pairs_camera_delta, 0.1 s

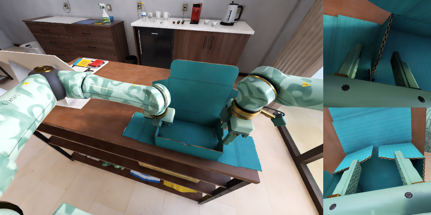R 230 94 429, -1 68 73, -25 71 -66, 58. L 0 63 528, 10 42 90, 96 20 -20, 50. Base. Head 16 46. Camera 455, 0 -70 -72

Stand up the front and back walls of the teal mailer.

R: position x=+0 y=+7 z=+8 rotation rx=-0.7 ry=+0.0 rz=+0.0 grip=-3 | L: position x=-1 y=+13 z=-3 rotation rx=+3.0 ry=+0.4 rz=-1.0 | base forward=+0 left=+0 turn_left=+0.0
